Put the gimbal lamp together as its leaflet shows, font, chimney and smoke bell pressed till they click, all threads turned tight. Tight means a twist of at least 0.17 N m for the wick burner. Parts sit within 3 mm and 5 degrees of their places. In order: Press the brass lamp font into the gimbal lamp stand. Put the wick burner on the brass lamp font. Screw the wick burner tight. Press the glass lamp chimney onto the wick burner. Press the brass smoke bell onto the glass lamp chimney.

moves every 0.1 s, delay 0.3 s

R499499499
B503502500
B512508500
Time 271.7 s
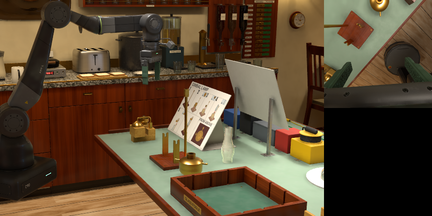C513 R489582728500600500461500408110e398514709

B523517500
B533525500
B542530500
B547533500
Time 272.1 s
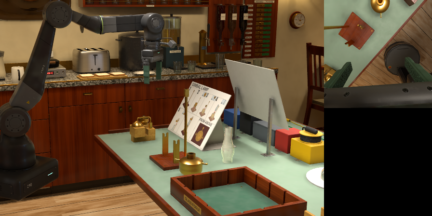C513 R494581729500600500461500408110e404514710

B549535500
B549535500
B546533501
R498499499 B539529501
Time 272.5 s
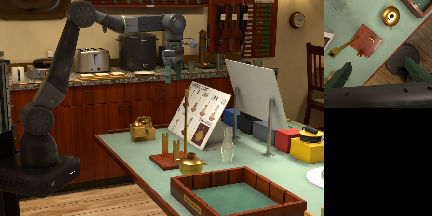C513 R521582735500600500461500408110e428514715

B530522500
B520514500
B509506500
hold
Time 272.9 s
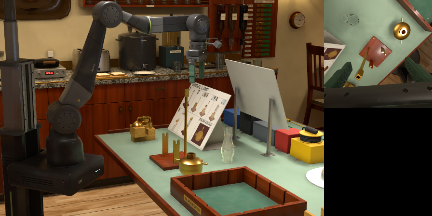C513 R541582740500600500461500408110e448514720

hold
hold
hold
hold
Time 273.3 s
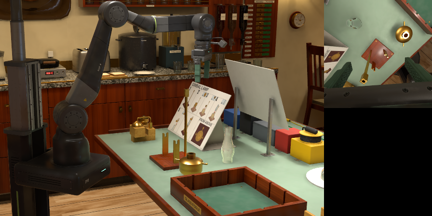C513 R541581739500600500461500408110e451514720

hold
R496504493500497500460
R494511486500493500460
R493516480500488500460
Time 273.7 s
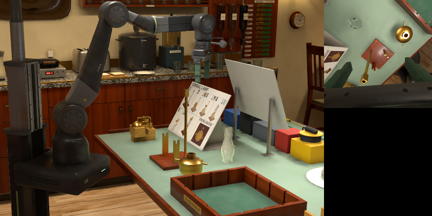C513 R541582739500600500462500408110e451514721

R492518478500485500500
R491518477500483500461
R491518478500482500500
R492518480500482500500
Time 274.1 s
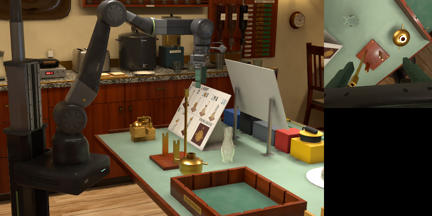C513 R539589731500600500480500402071e449513718

R493517481500482500500
R493517482500482499500
R493517483500482499500
R494517484500483500500
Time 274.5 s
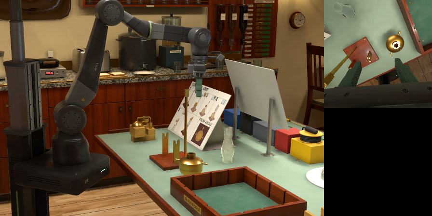C513 R536597724499600500504500400063e448512715

R494517485500483500500
R494518485500482500500
R494517486500482500500
R495518487500482500500
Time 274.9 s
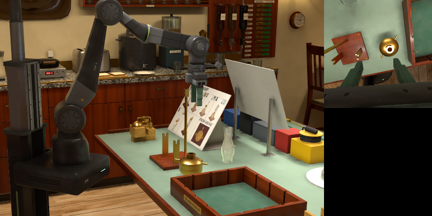C513 R534605717500600500530500405063e448512713

R495519487500482500500
R495520487500482500500
R495521488500482500500
R495522489500482500500
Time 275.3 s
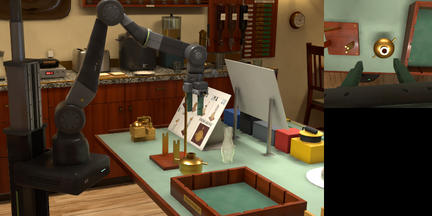C513 R532613711500600500555501416063e449512711

R496524490500482499500
R496526491500482499500
R496528492500483500500
R497531493500483500500
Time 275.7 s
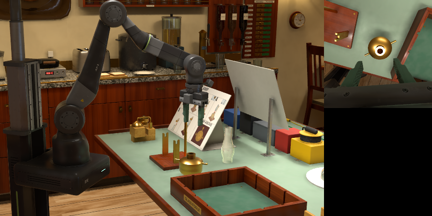C513 R530623707500600501576501435063e453514710

R497532495500485500500
R498527497500490500500
R498520499500495499500
R499510500
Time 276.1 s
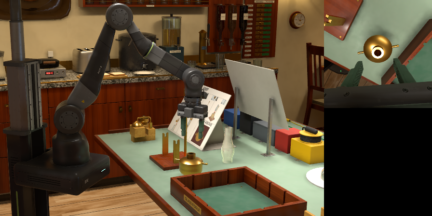C513 R529638704499600501590501457063e460517710

R499503500
hold
hold
hold
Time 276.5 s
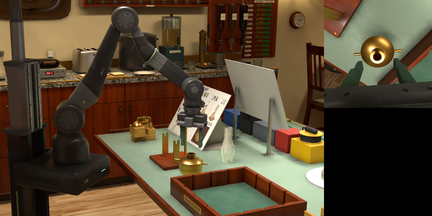C513 R529642704500600500592500460063e463519711

hold
R498498499
hold
R498499500
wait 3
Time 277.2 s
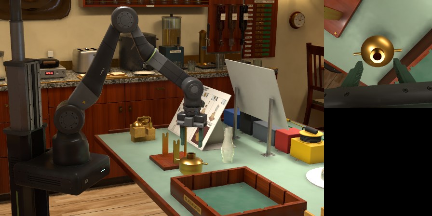C513 R529642704500600500591500460063e463519711

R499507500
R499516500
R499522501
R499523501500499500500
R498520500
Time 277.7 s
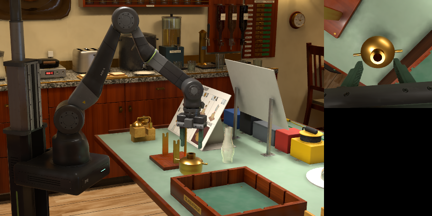C513 R529645704500600500591500460063e465520711

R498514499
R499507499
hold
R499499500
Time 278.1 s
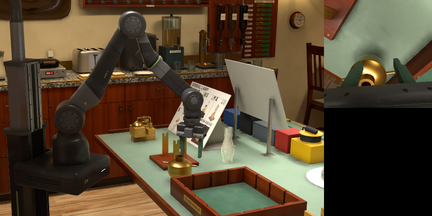C513 R529654704500600500592500460063e471524712

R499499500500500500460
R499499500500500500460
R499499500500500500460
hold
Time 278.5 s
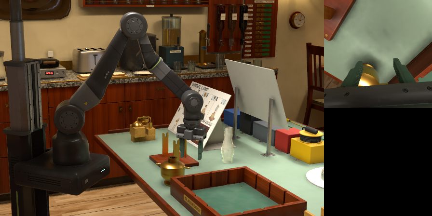C513 R529655704500600500592500460063e471524712

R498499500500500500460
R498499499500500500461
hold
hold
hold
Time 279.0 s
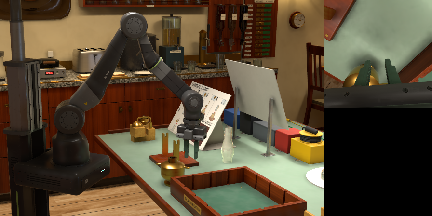C513 R529655704500600500592501460021e471524712

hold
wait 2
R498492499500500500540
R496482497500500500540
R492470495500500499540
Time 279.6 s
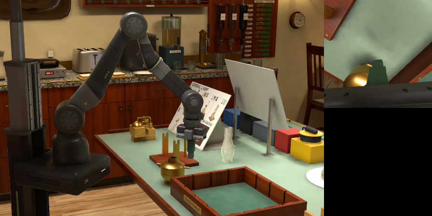C513 R529654704499600500592501460000e471524712

R488463492500499499540
R481462486500498500540
R475467481500498501528
R472479479
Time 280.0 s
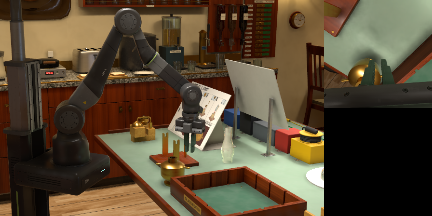C513 R526643702500600500592500461034e462518710

R472492480
R477506483
R483515488
R491519493
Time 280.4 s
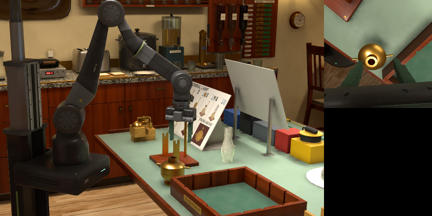C513 R515634694500600500593500463062e449512706

R497517498
R499510500
hold
hold
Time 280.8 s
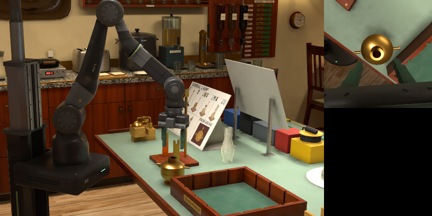C513 R510642690499600500593501463062e451513705

hold
R499507501500499499500
R499515503500498499500
R498522503500498500500
R498524502
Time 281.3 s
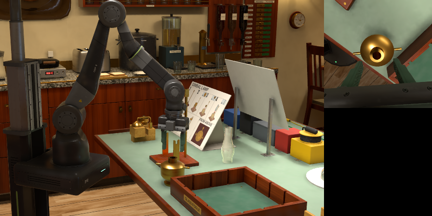C513 R510642690500600500593500463062e453513705

R499520501
R499514501
R499507500
hold
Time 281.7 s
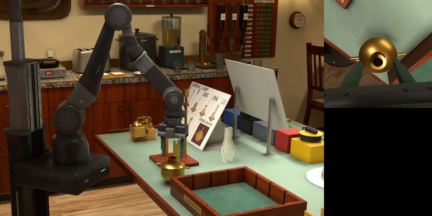C513 R510652692500600500594500465062e460517706

hold
R499499500500500500460
R499499500500500500460
R499499500500500500460
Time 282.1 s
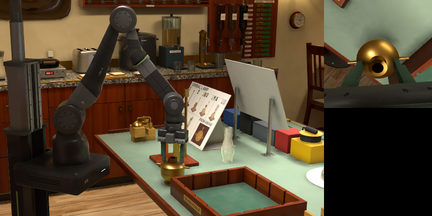C513 R510655692500600500594500465062e462518706

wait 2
R499500500500500500460
R499500500500500500490
R499500500500500500490
R499500500500500500490
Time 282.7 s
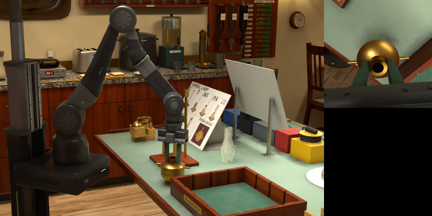C513 R510655692500600500594500465036e462518706

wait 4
R499492500
R499482500
R499471502500502499500
R498464506500505499500
R498458514500508500500
R498457523500511500500
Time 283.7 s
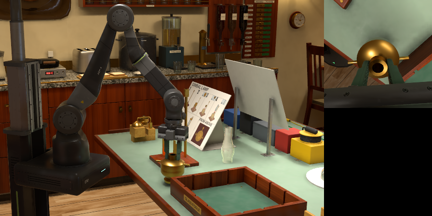C513 R510648692500600500593500464036e457515706

R497459531500513500500
R496462535500515499500
R496465539500516499500
R496468541501517500500
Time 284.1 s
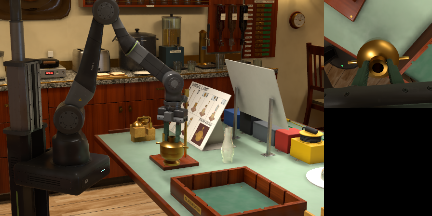C513 R509629703499600500585500447036e442509708

R496472543501517500500
R495477544500517500500
R496482547500517500500
R497488549501517500500
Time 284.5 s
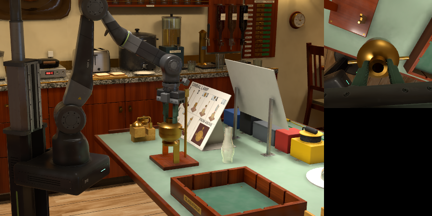C513 R508617721500600500569500428036e432507711

R498500549501516500500
R498511547500514500500
R499522539500512500500
R500528528501510499500
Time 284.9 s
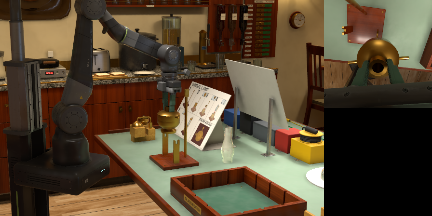C513 R507614739500600500552500414036e431507716

R500526515501507500500
R499519505
R499510500500501500500
hold
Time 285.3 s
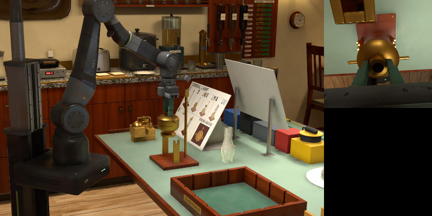C513 R507626753500600500538500407036e438510724

hold
hold
R503505501
R506513502
R506519502
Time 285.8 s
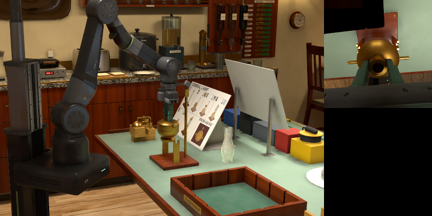C513 R507628752500600500537500407036e440511725

R505520502
R502518500
R500516500
R499512499
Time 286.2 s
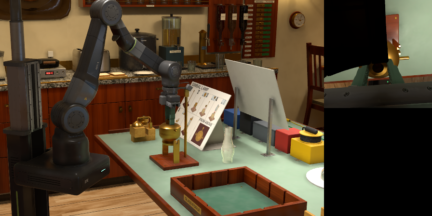C513 R510636754500600500538500407036e446514729

R499509499
R499508499
R499508500
R499507500
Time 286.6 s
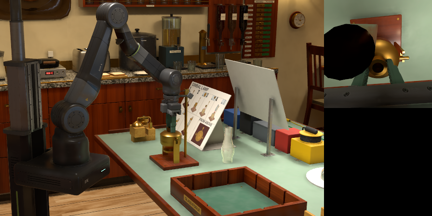C513 R510642754500600500538500407036e450516732

R499506499
R499506499
R499509499
R499512499
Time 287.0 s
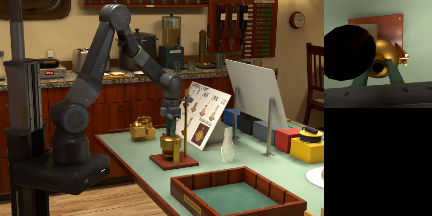C513 R510646754500600500538500407036e452518733

R499513499
R499508500
R499503500
R499498500
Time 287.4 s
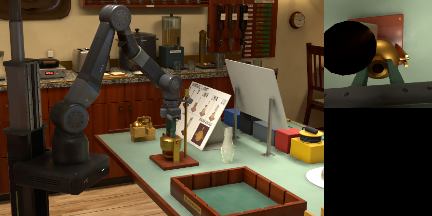C513 R510647754500600500538500407036e453518734

R499494500
R499493500
hold
hold
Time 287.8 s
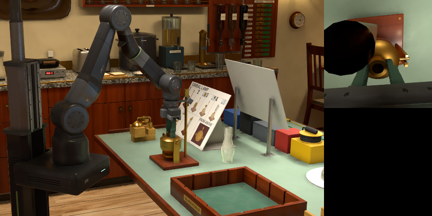C513 R510647754500600500538500407036e452518734

R498497499
hold
hold
hold
R499498499
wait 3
R499499499500500500539
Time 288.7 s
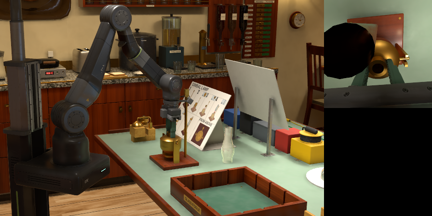C513 R510647754500600500538500407036e452518734

hold
hold
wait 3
R499497500
R498487501500499500500
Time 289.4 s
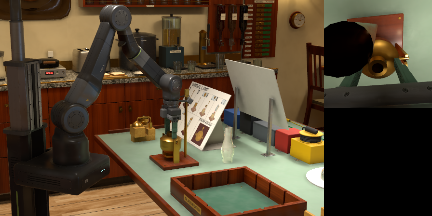C513 R510646753500600500538500407075e452518734

R497475504500497500500
R491468514500494500500
R485466526500491500500
R482471538500488500500
